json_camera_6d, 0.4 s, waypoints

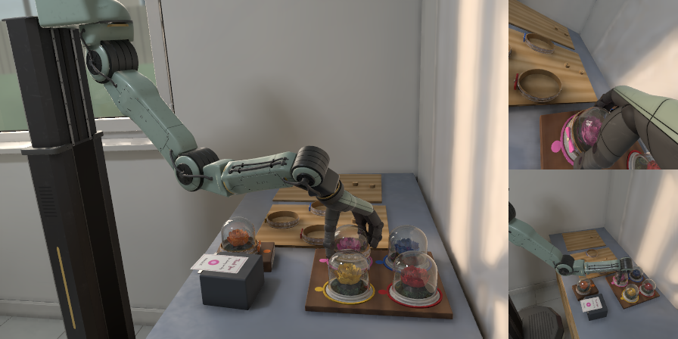R 231 184 1098, 7 96 27, 84 -21 50, 95, tips 20 -1 149, 27 113 150, 5 113 150, -16 108 145. Base. Camera 550, -8 -96 -27
{"arm": {"position": [0.231, 0.184, 1.098], "rotation": [-0.539, -0.188, 0.821, 0.839, -0.206, 0.503], "gripper": 0.095, "thumb": [0.020, -0.001, 0.149], "index": [0.027, 0.113, 0.150], "middle": [0.005, 0.113, 0.150], "ring": [-0.016, 0.108, 0.145]}, "base": [0.000, 0.000, 0.000]}

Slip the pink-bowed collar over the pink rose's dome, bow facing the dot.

{"arm": {"position": [0.232, 0.199, 1.103], "rotation": [-0.539, -0.187, 0.822, 0.839, -0.207, 0.503], "gripper": 0.095, "thumb": [0.020, 0.000, 0.149], "index": [0.027, 0.113, 0.150], "middle": [0.005, 0.113, 0.150], "ring": [-0.016, 0.109, 0.145]}, "base": [0.000, 0.000, 0.001]}
